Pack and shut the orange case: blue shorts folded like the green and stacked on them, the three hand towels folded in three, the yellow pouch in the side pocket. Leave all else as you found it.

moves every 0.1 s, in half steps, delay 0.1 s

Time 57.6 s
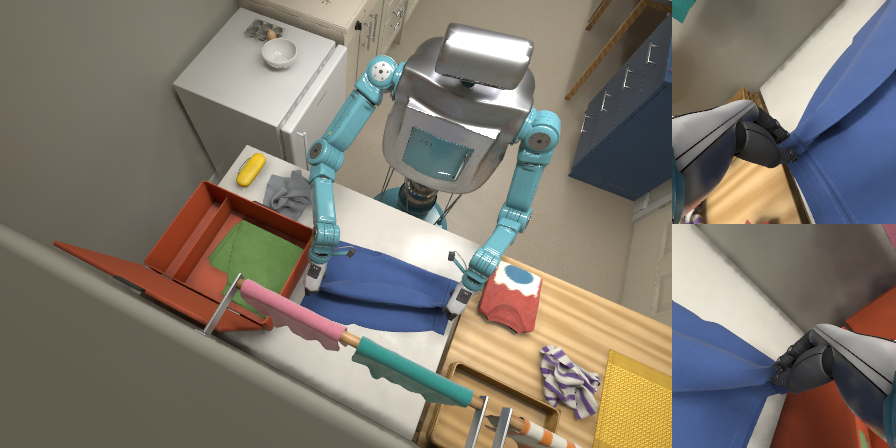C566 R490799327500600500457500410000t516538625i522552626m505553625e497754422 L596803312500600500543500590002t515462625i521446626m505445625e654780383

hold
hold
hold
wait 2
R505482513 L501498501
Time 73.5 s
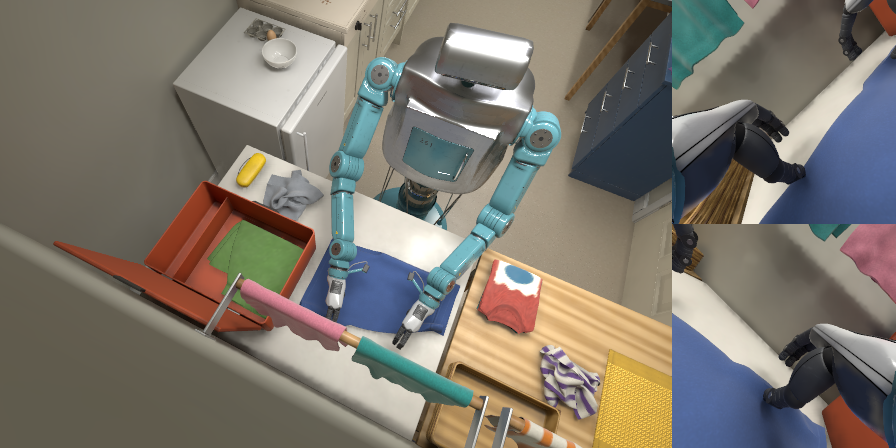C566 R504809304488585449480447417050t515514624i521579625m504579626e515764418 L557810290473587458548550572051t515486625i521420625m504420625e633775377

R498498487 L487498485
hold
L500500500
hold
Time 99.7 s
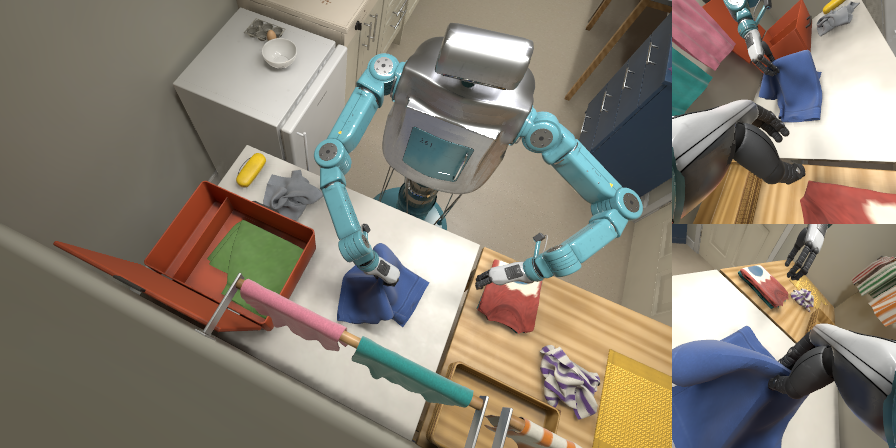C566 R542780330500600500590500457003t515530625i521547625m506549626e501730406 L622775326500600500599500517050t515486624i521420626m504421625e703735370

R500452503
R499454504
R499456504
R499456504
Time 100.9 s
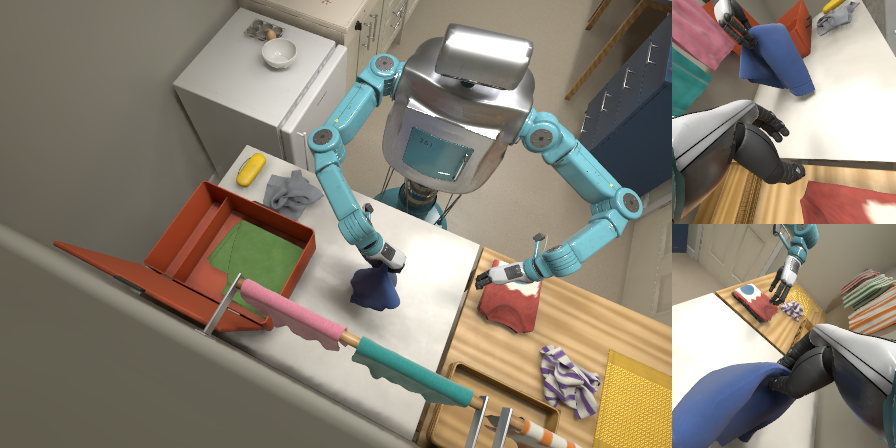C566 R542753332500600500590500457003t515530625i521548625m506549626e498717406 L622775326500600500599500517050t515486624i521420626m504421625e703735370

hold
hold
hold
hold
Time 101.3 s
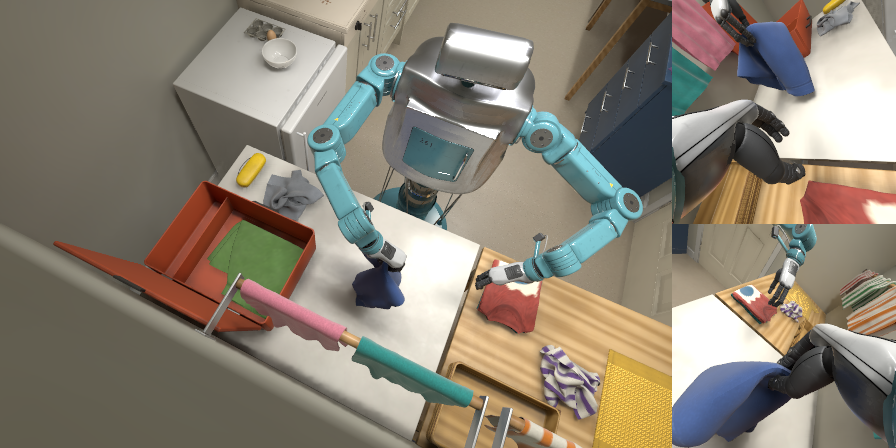C566 R542753332500600500590500457003t515530625i521548625m506549626e498717406 L622775326500600500599500517050t515486624i521420626m504421625e703735370

hold
hold
hold
hold
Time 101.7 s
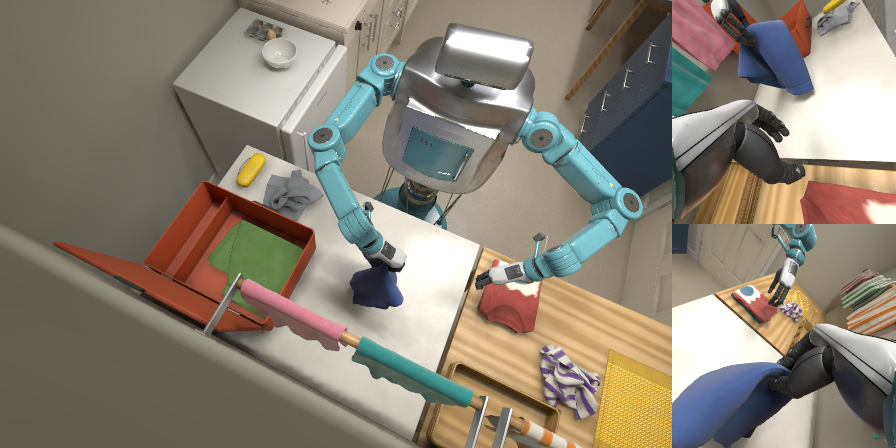C566 R542753332500600500590500457003t515530625i521548625m506549626e498717406 L622775326500600500599500517050t515486624i521420626m504421625e703735370

hold
hold
hold
hold
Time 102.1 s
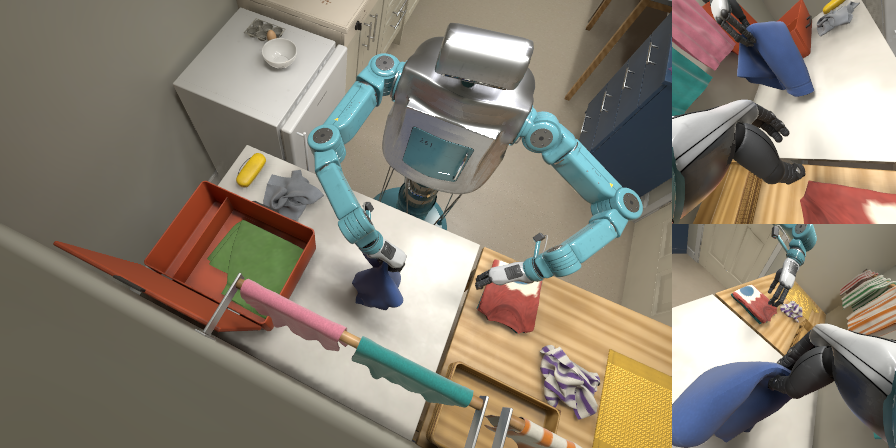C566 R542753332500600500590500457003t515530625i521548625m506549626e498717406 L622775326500600500599500517050t515486624i521420626m504421625e703735370

hold
hold
hold
hold
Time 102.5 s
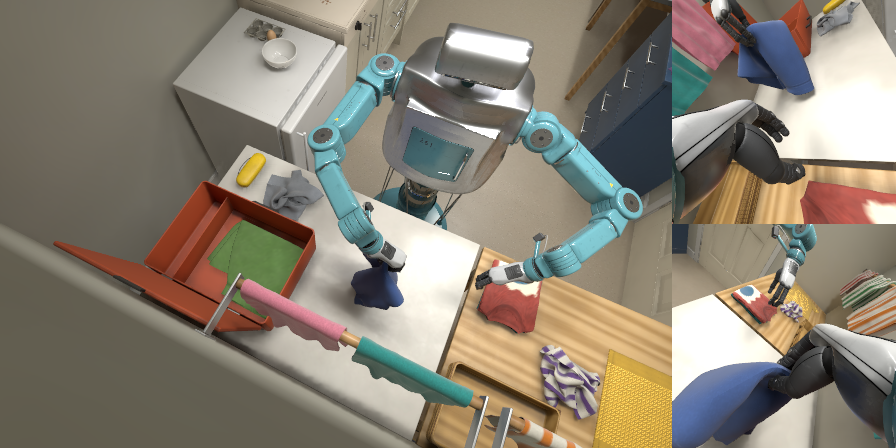C566 R542753332500600500590500457003t515530625i521548625m506549626e498717406 L622775326500600500599500517050t515486624i521420626m504421625e703735370

hold
hold
hold
hold
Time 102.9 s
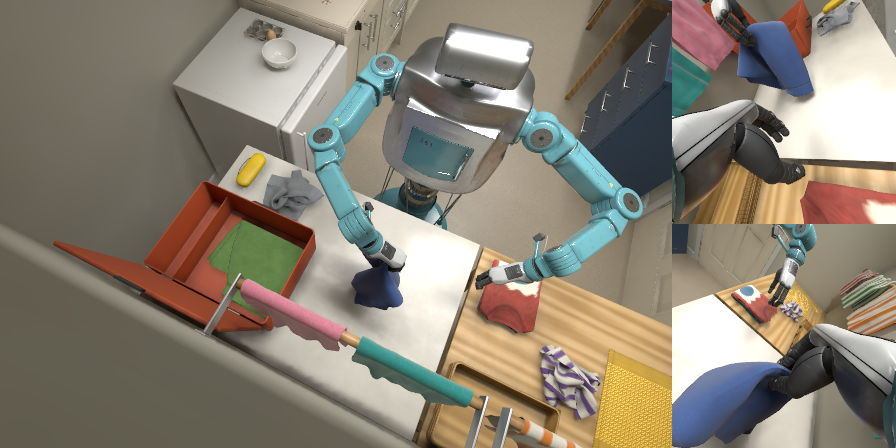C566 R542753332500600500590500457003t515530625i521548625m506549626e498717406 L622775326500600500599500517050t515486624i521420626m504421625e703735370

hold
hold
hold
hold
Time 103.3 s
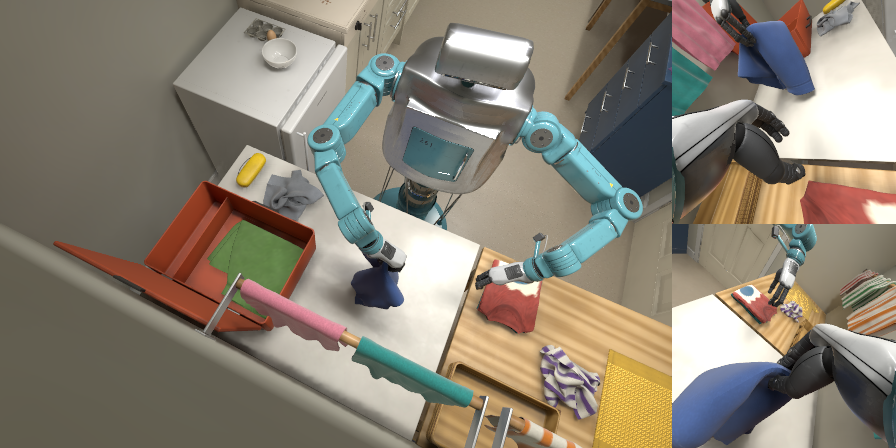C566 R542753332500600500590500457003t515530625i521548625m506549626e498717406 L622775326500600500599500517050t515486624i521420626m504421625e703735370

hold
hold
hold
hold
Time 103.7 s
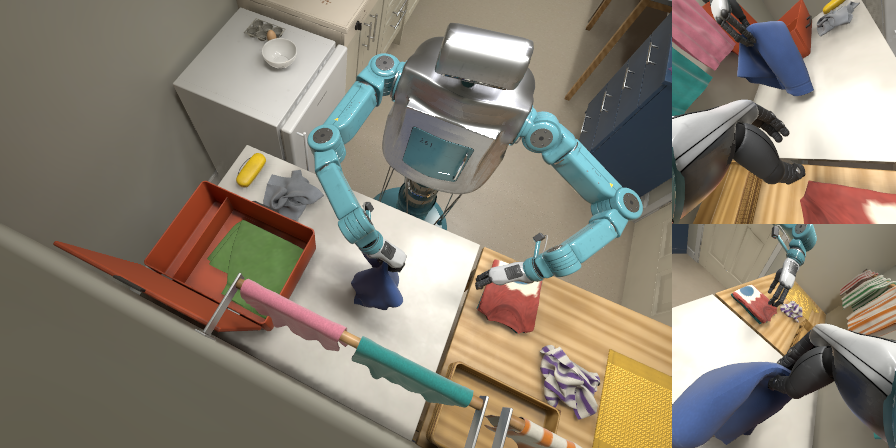C566 R542753332500600500590500457003t515530625i521548625m506549626e498717406 L622775326500600500599500517050t515486624i521420626m504421625e703735370

hold
hold
hold
hold
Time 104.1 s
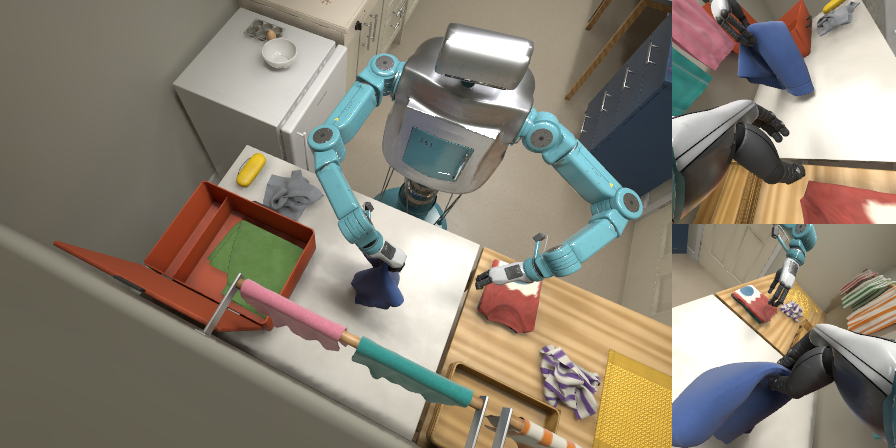C566 R542753332500600500590500457003t515530625i521548625m506549626e498717406 L622775326500600500599500517050t515486624i521420626m504421625e703735370

hold
hold
hold
hold
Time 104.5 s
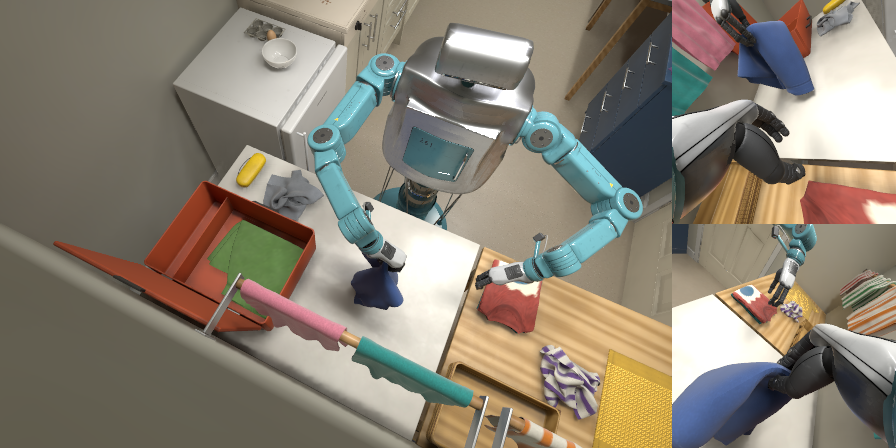C566 R542753332500600500590500457003t515530625i521548625m506549626e498717406 L622775326500600500599500517050t515486624i521420626m504421625e703735370

hold
hold
hold
hold
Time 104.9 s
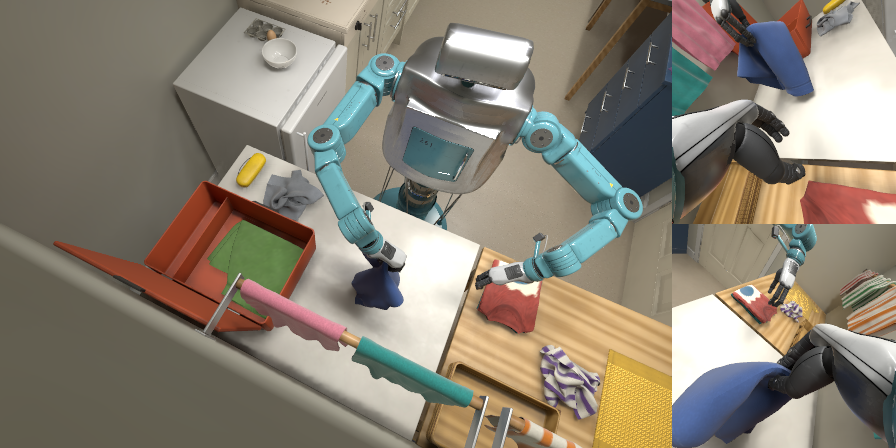C566 R542753332500600500590500457003t515530625i521548625m506549626e498717406 L622775326500600500599500517050t515486624i521420626m504421625e703735370

hold
hold
hold
hold
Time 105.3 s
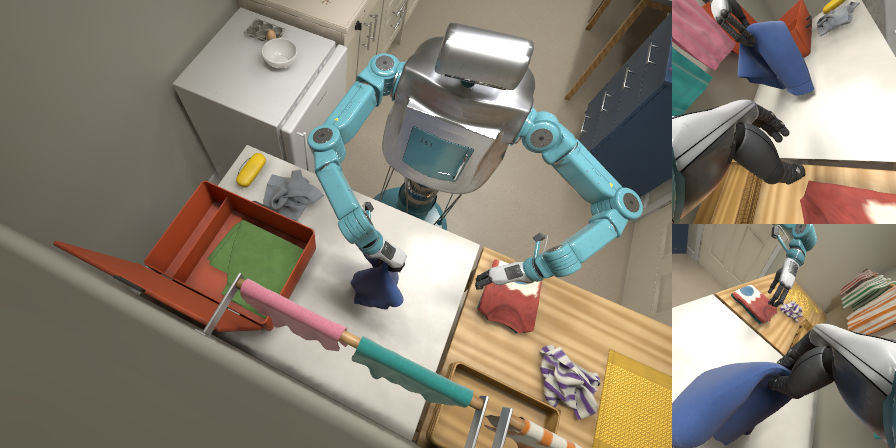C566 R542753332500600500590500457003t515530625i521548625m506549626e498717406 L622775326500600500599500517050t515486624i521420626m504421625e703735370

hold
hold
hold
hold
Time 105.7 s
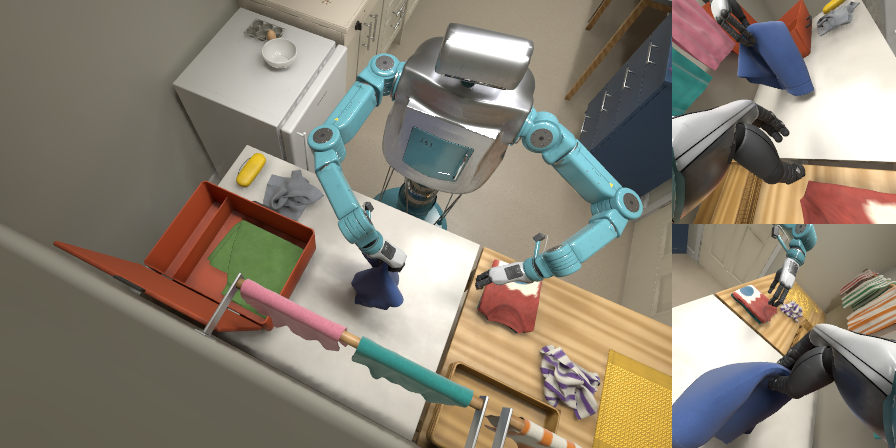C566 R542753332500600500590500457003t515530625i521548625m506549626e498717406 L622775326500600500599500517050t515486624i521420626m504421625e703735370

hold
R498498496500510500500
R495498490500522500500
R494498486500528500500
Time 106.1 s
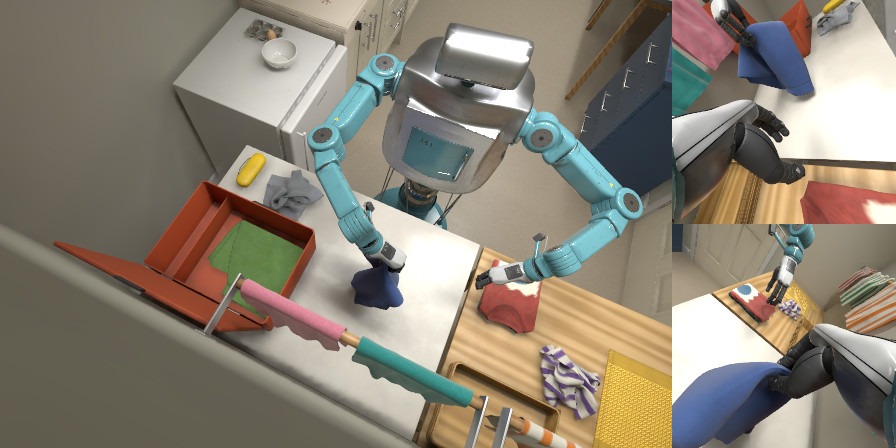C566 R541753331500600500587500450003t515530625i521548625m506549626e497717406 L622775326500600500599500517050t515486624i521420626m504421625e703735370

R494498486500528500500
R494498486500526500500
R494498486500526500500
R493498488499528501500
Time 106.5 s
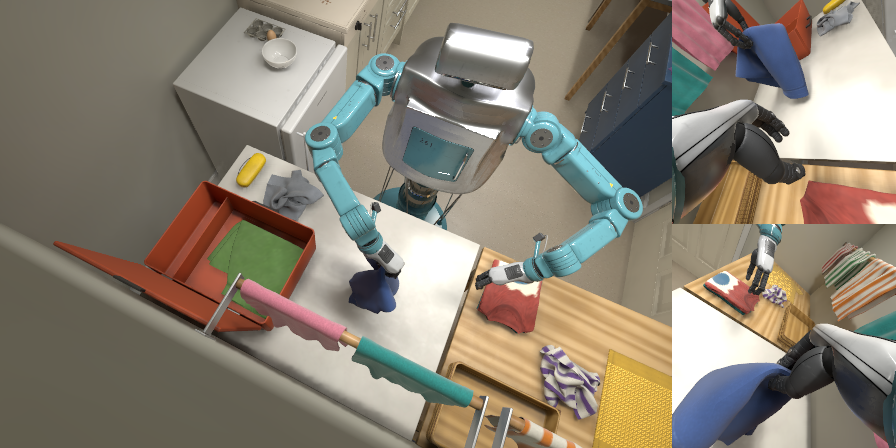C566 R540753328500600500576500435003t515530625i521548625m506549626e496716407 L622775326500600500599500517050t515486624i521420626m504421625e703735370

R493498488499528501500
R494498486500526500500
R494498486500526500500
R495498487500528500500
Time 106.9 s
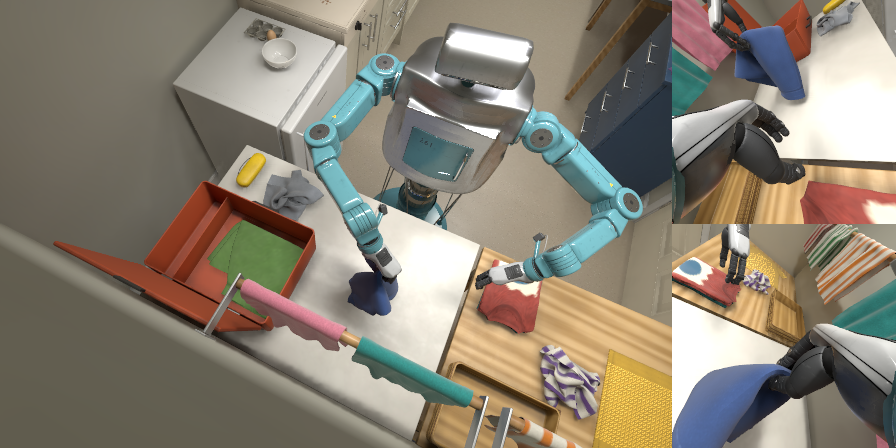C566 R539753325500600500561500421003t514530625i521547625m506549626e495716408 L622775326500600500599500517050t515486624i521420626m504421625e703735370

R495498487500528500500e497486503
R494498486500526500500
R494498486499526501500
R494498486499528501500
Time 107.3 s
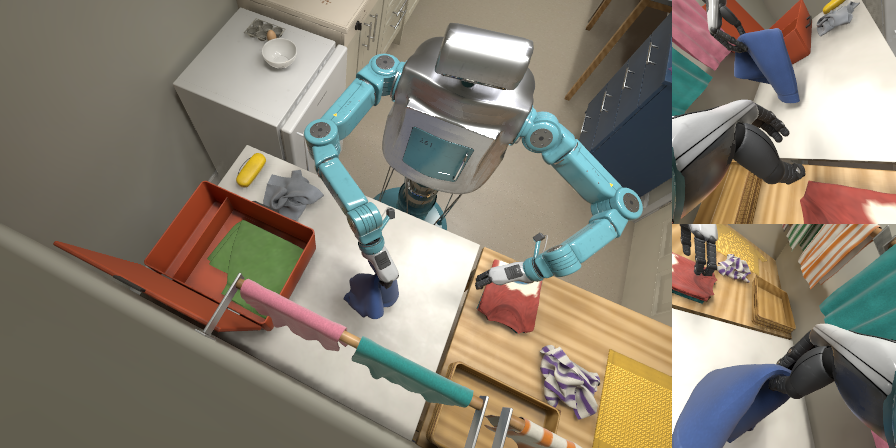C566 R537753322500600500545500411003t514530625i521547625m506549626e495713407 L622775326500600500599500517050t515486624i521420626m504421625e703735370

R494498486499528499500
R494500486499526499500
R494500486497526500500
R492500485496526502500
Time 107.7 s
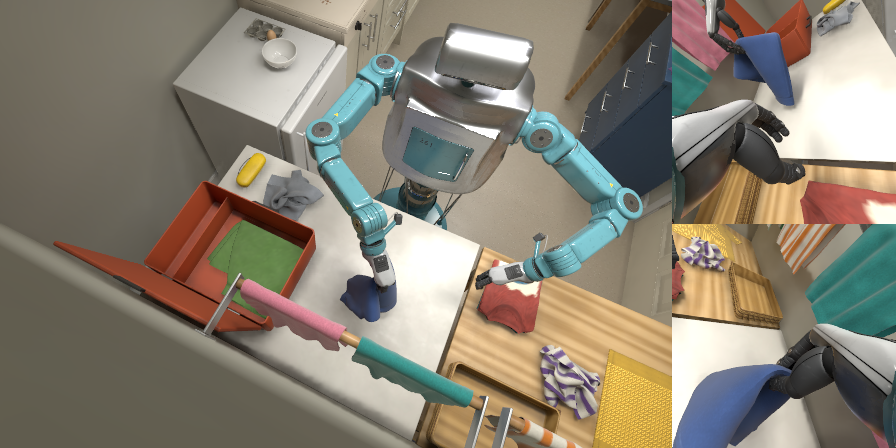C566 R536753319500600499527499404003t514530625i521547625m506550626e496712407 L622775326500600500599500517050t515486624i521420626m504421625e703735370

R492500485496528502500
R492502485497528500500
R492502485497528500500
R492502485497526500500
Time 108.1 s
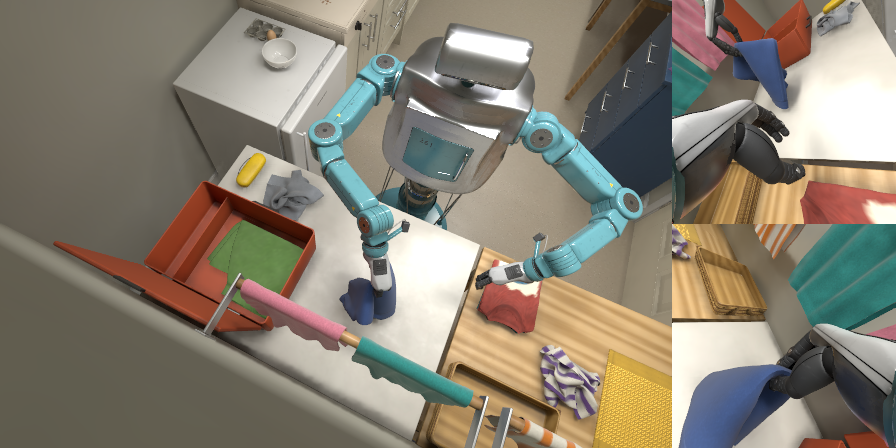C566 R534753316500600497507497400003t513530625i521547625m506550626e498712406 L622775326500600500599500517050t515486624i521420626m504421625e703735370

R492500485496526502500
R492500485496526502500e517490488
R492500485497528500500e518490489
R492502485497528500500e520494491
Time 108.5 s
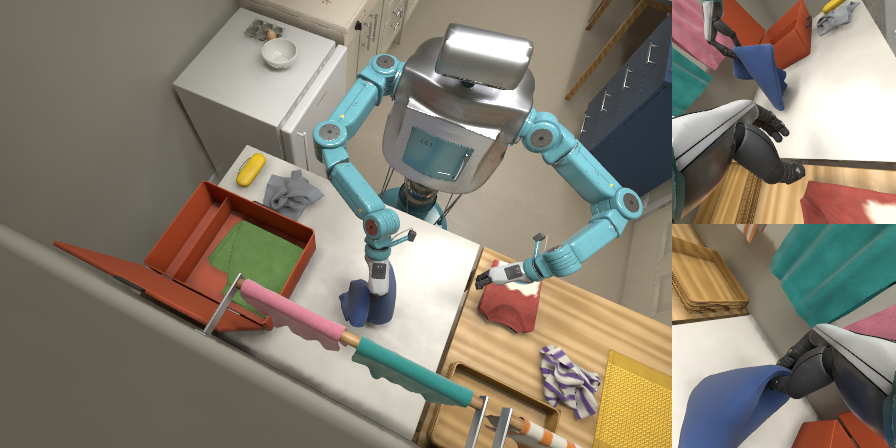C566 R533754312499600495487495401003t513531625i521547625m506550626e501710404 L622775326500600500599500517050t515486624i521420626m504421625e703735370

R492502485497526500500e521496489
R492502485496528502500
R492502485496528502500
R494500483497526500500
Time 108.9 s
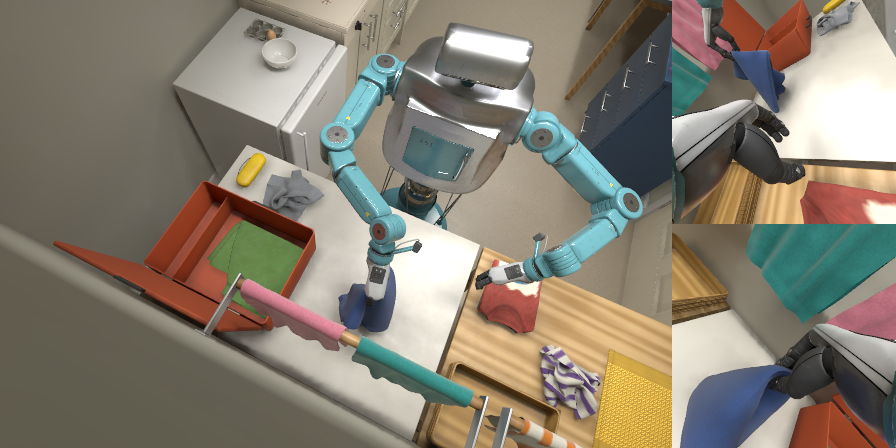C566 R531755309497600493468492405003t513531625i521547625m506550626e506710401 L622775326500600501599500517050t515486624i521420626m504421625e703735370

R495502487497524500500
R502514504496516502500
R508528521
R514536529497502503500
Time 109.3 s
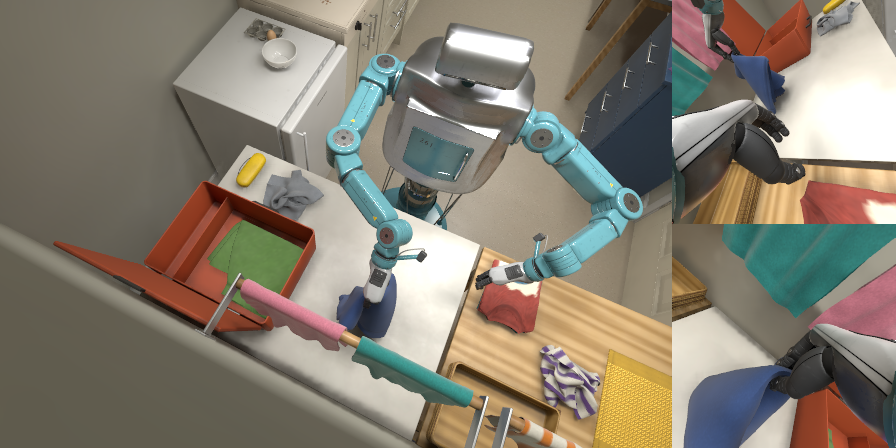C566 R531758309496599491458490410003t512531625i521547625m506550626e508712400 L622775326500600500599500517050t515486624i521420626m504421625e703735370

R515536531497500503500
R515534531496500502500
R512532528496500502500
R508522518e490504505
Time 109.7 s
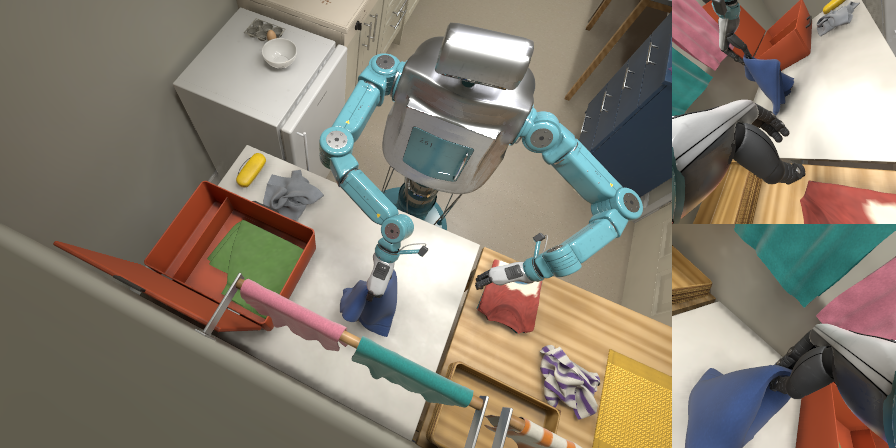C566 R534765315494599488457486411003t512531625i521547625m506550627e503716402 L622775326500600500599500517050t515486624i521420626m504421625e703735370

hold
hold
hold
hold
hold
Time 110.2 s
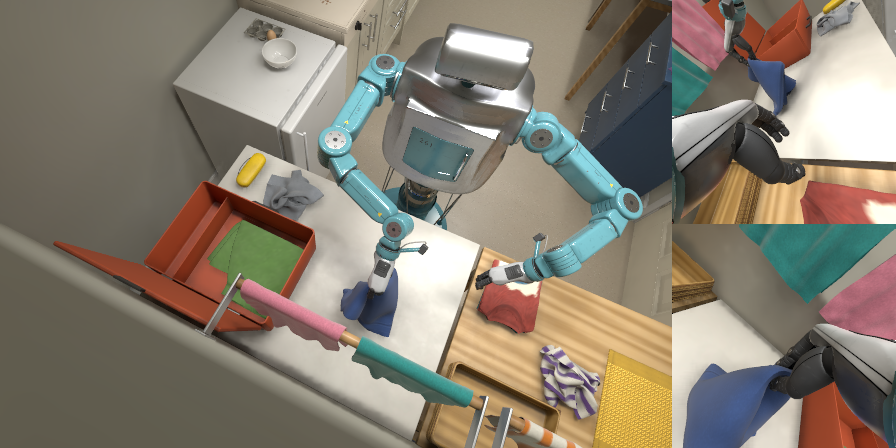C566 R534766316494599488457486411003t512531625i521547625m506550627e503715403 L622775326500600500599500517050t515486624i521420626m504421625e703735370

R507506512499500501500
R512514525494500503500
R512518531494500503500
R512518531494500503500
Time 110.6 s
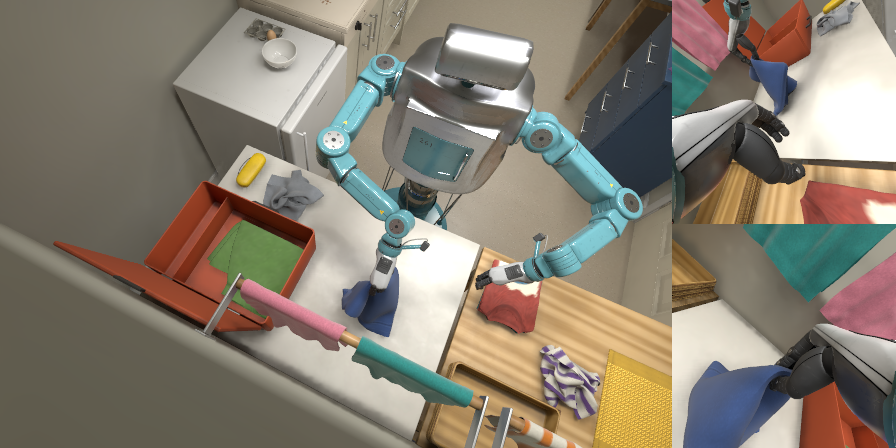C566 R536769320493599485458483411003t512531625i521547625m506550627e501717404 L622775326500600500599500517050t515486624i521420626m504421625e703735370

R514518529494500503500
R515518531494500503500
R514518529494500503500
R515518531496500502500
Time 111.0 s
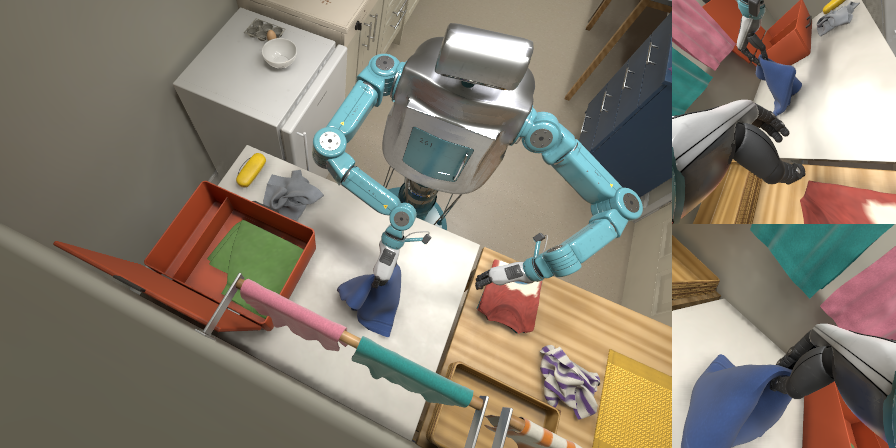C566 R539772326490598480458478412003t512531625i521547625m506550627e499719405 L622775326500600500599500517050t515486624i521420626m504421625e703735370

R515518531496500502500
R515518531494500503500e497506503
R514518529494500503500
R514518529494500503500
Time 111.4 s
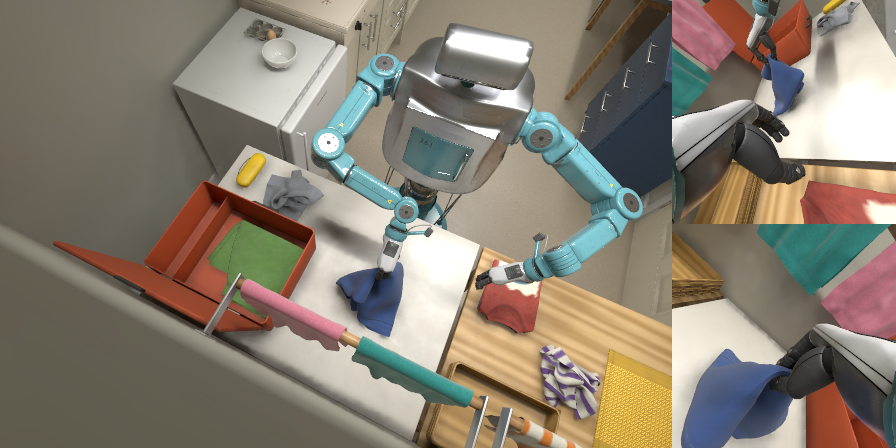C566 R542776332489597477459474413003t512531625i521547625m506550627e498721406 L622775326500600500599500517050t515486624i521420626m504421625e703735370

R512522528494500503500
R511526524492500503500
R512528522492500503500
R511530524493500504500
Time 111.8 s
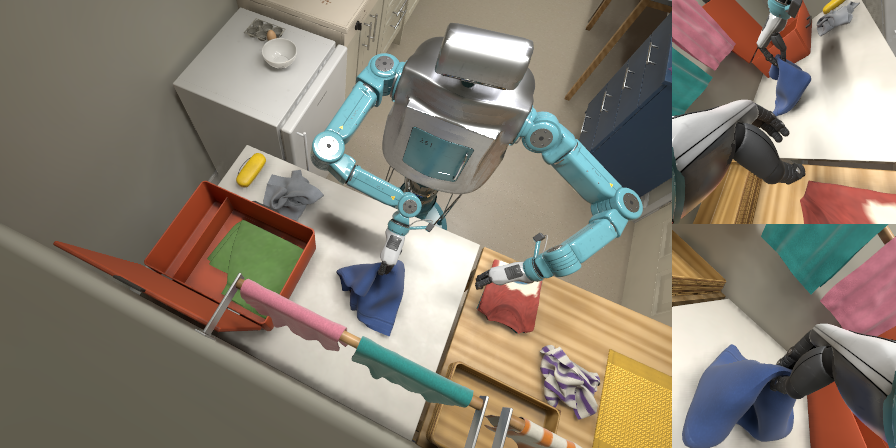C566 R544781337487595471459468414003t512531625i521547625m506550627e498726407 L622775326500600500599500517050t515486624i521420626m504421625e703735370

R511530524492500506500
R511530524490500505500e508520500
R512528522490500505500e510520498
R512528522492500503500e511522500
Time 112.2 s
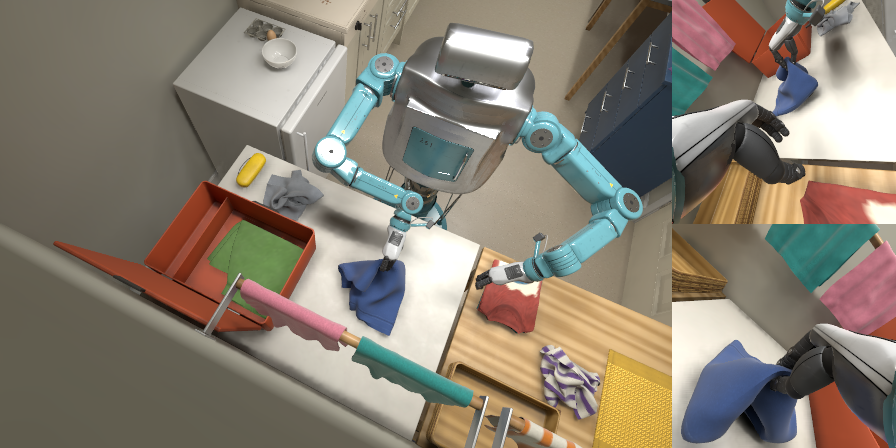C566 R546787341483592465461461417003t512531625i521547625m506550627e500730407 L622775326500600500599500517050t515486624i521420626m504421625e703735370

R511530524492500503500e510524501
R511530524490500505500
R509530522492500506500
R509530520492500506500
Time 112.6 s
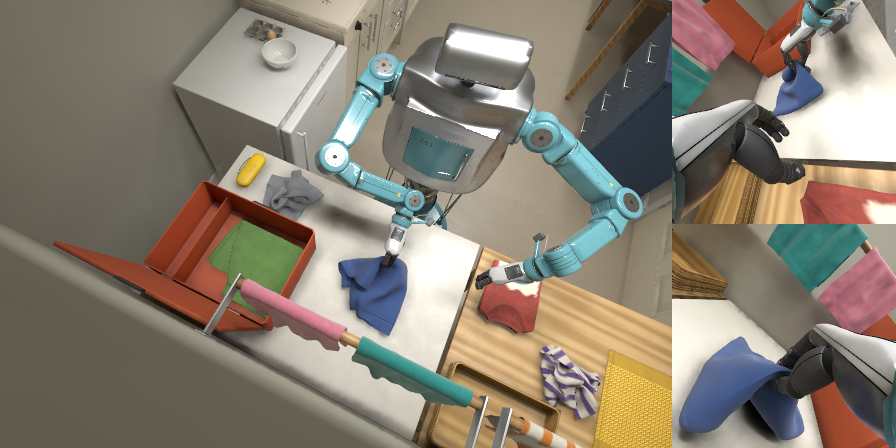C566 R549793346481589460462455419003t512531625i521547625m506550627e502736407 L622775326500600500599500517050t515486624i521420626m504421625e703735370

R509530517490500505500
R509532517490500505500
R508532518490500505500e509548517
R508532518490500505500e508556524
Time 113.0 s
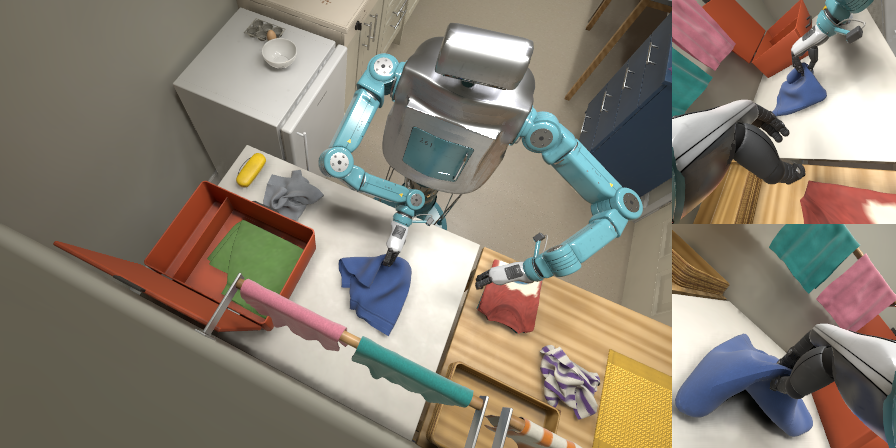C566 R550800349478586454464448422003t512531625i521547625m506550627e505743409 L622775326500600500599500517050t515486624i521420626m504421625e703735370

R508532518490500505500e509556528
R508528515490500505500e511548527
R506518511e506532517
R502508504
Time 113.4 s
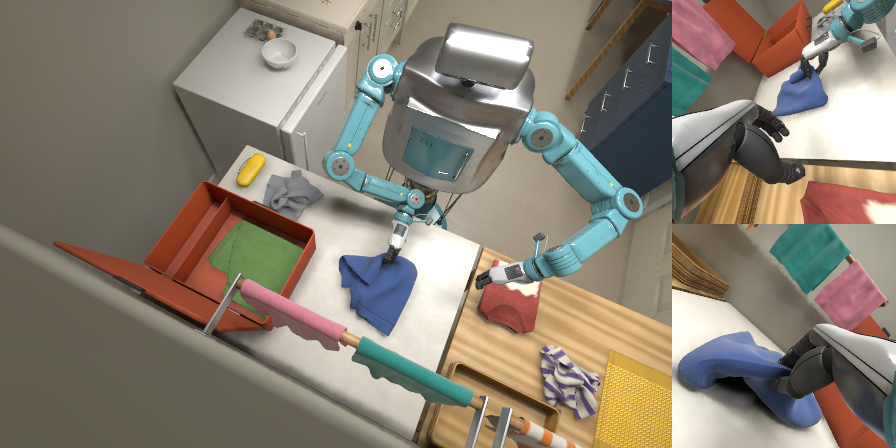C566 R552805352475582449465443426003t512531625i521547625m506550627e507753414 L622775326500600500599500517050t515486624i521420626m504421625e703735370

hold
hold
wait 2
R502506504
R503512508e502518513
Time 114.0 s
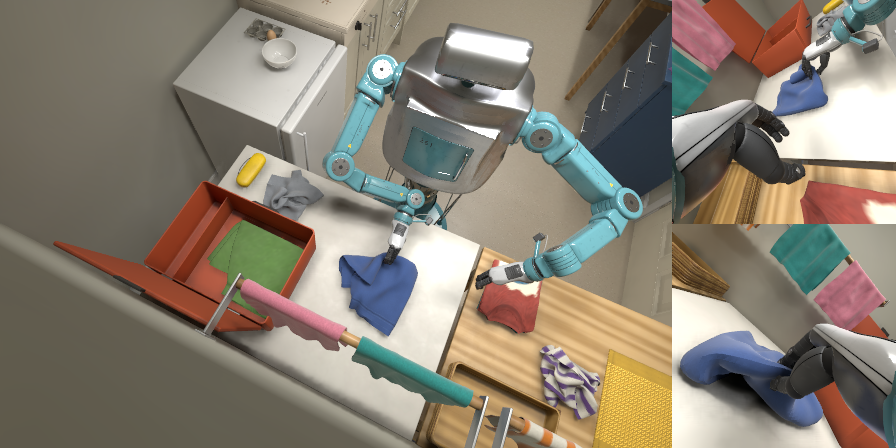C566 R552805352475582449465443426003t512531625i521547625m506550627e507753414 L622775326500600500599500517050t515486624i521420626m504421625e703735370

R505514513e503524517
R505512513e503522517
R505512510e505520515
R505514510e505520515
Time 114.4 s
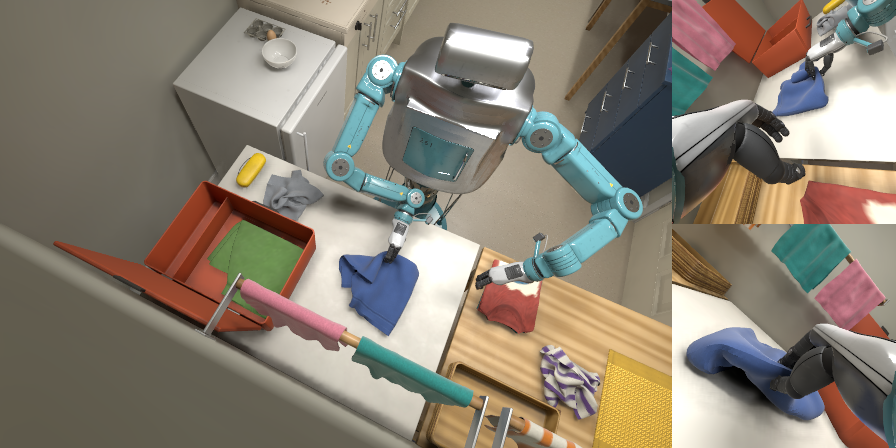C566 R553808355475582449465443426003t512531625i521547625m506550627e507758417 L622775326500600500599500517050t515486624i521420626m504421625e703735370

hold
hold
R500500500
hold
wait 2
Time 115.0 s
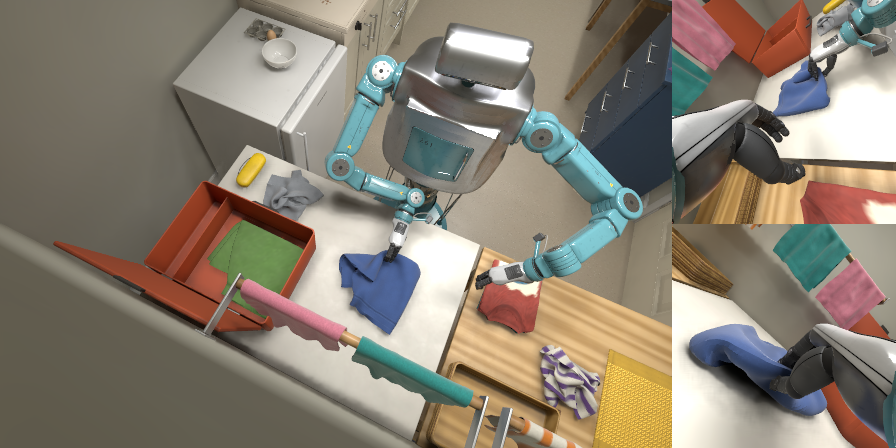C566 R553809356475582449465443426003t512531625i521547625m506550627e508759418 L622775326500600500599500517050t515486624i521420626m504421625e703735370

Rt504522493i499492496m498496496
Rt503496500i501520504m498519501
Rt502475501i500534502m498533500
Rt502469500i500535500m499538499
Rt501474499m500524498
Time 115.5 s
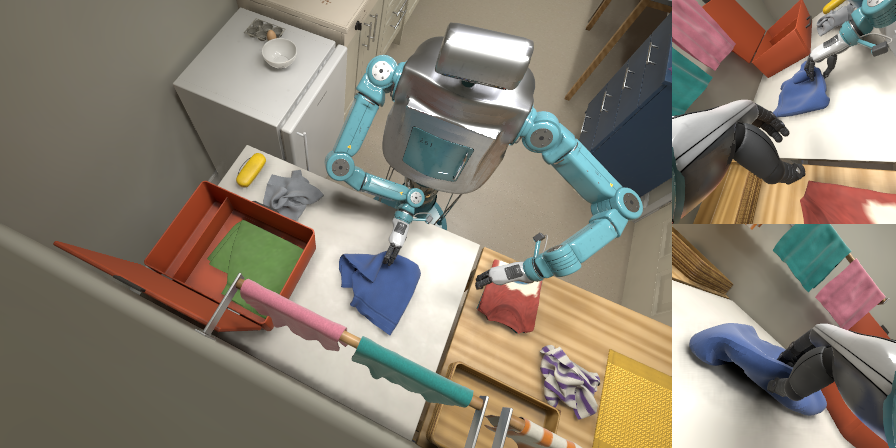C566 R553809356475582449465443426049t515514626i521576628m504579627e508759418 L622775326500600500599500517050t515486624i521420626m504421625e703735370

Rt501490498i500513498
hold
hold
hold
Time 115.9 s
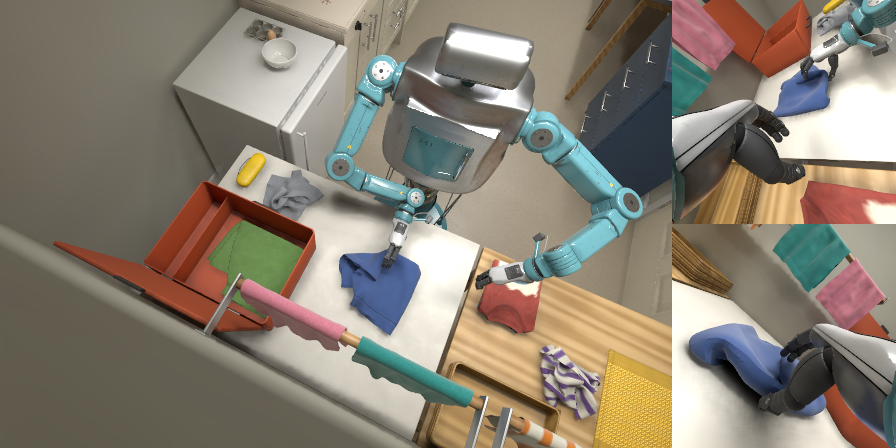C566 R553809356475582449465443426071t515504624i521589626m504590625e508759418 L622775326500600500599500517050t515486624i521420626m504421625e703735370

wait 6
R500498500
R503488503504500498500e495504506
R504474507507500496500e489506512
R505466510510500495500e486500509
R503464511510500495500
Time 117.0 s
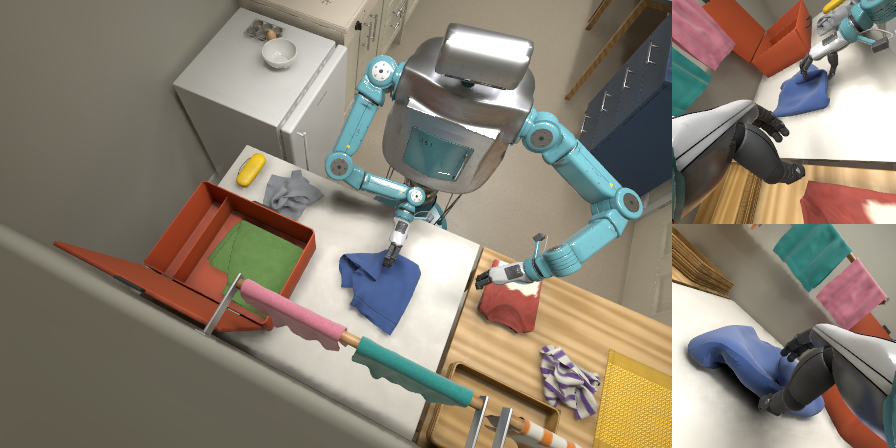C566 R554806357477584451464446424071t516504624i521589626m504590625e506760420 L622775326500600500599500517050t515486624i521420626m504421625e703735370

R505464510511500494500
R503466508511500494500
R503466508511500497500
R500464508513500495500
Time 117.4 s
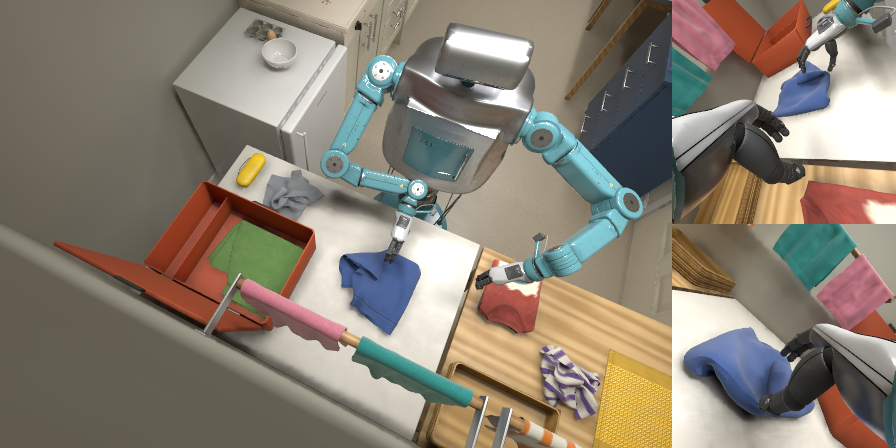C566 R555799359480589458462454420071t516504624i521589626m504590625e504757419 L622775326500600500599500517050t515486624i521420626m504421625e703735370

R475458507517500491500e469472501
R444450505524500489500e440456512
R424444503527500489500e426438518
R419444501528500488500e427432525
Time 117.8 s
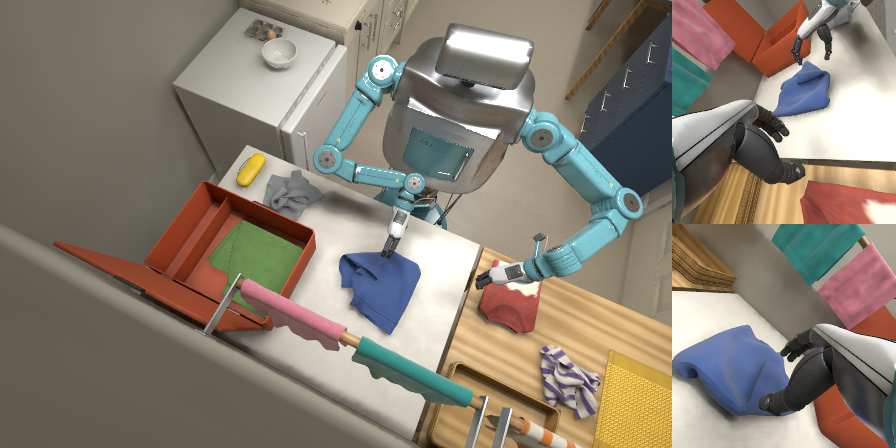C566 R548790361486595471460468414071t516504624i521589626m504590625e493749421 L622775326500600500599500517050t515486624i521420626m504421625e703735370

R422444501526502486500e433436531
R422444501526502486500
R422444501528500488500
R425448501528500488500
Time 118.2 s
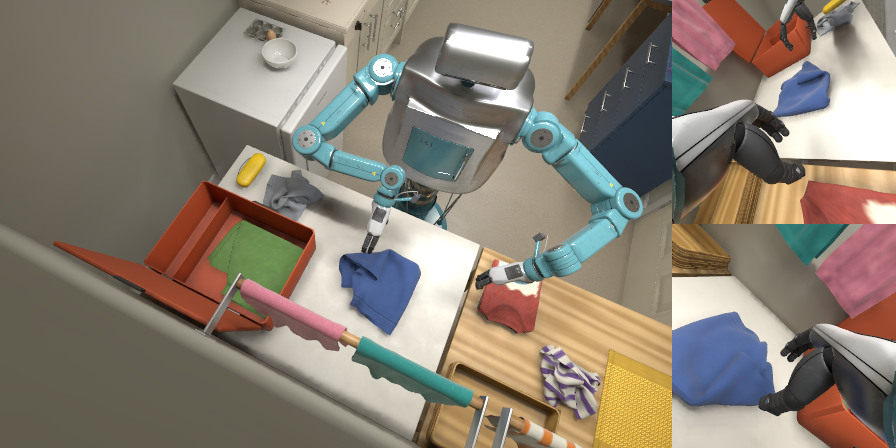C566 R532778362495599489457488410071t516504624i521589626m504590625e480737428 L622775326500600500599500517050t515486624i521420626m504421625e703735370

R449466502518500489500
R480486501507500496500
hold
hold
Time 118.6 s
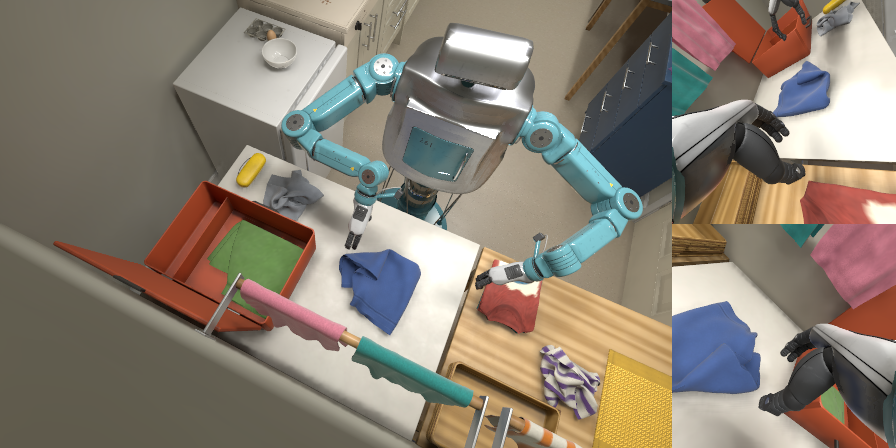C566 R523772363500600500457500410071t516504624i521589626m504590625e477733431 L622775326500600500599500517050t515486624i521420626m504421625e703735370

R500500500
R503502497501494501500
R511506491506480500500
R516508485508468500500
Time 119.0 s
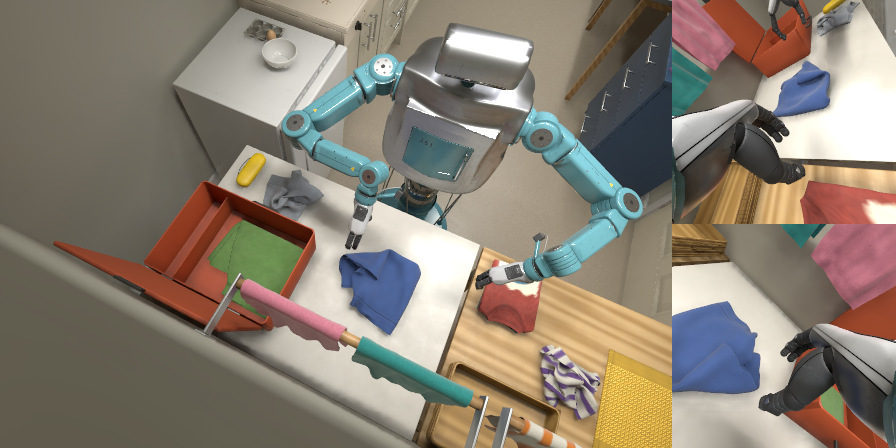C566 R524773362500600501460501408071t516504624i521589626m504590625e477733431 L622775326500600500599500517050t515486624i521420626m504421625e703735370

R519510482510464501500
R519510482510464501500e504488487
R521510484508464500500
R519508482508464500500
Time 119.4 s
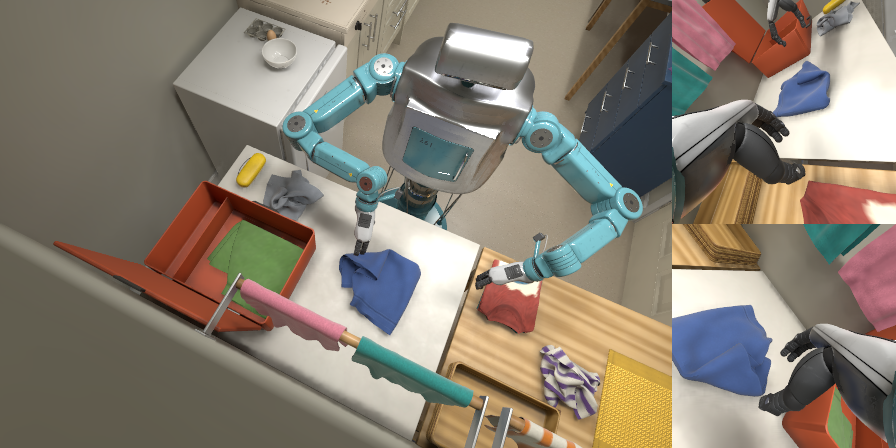C566 R528775359498600508484507401071t516504624i521589626m504590625e478731429 L622775326500600500599500517050t515486624i521420626m504421625e703735370

R521508484508464500500
R519508482510464501500
R519510482510464501500
R519510482508464500500
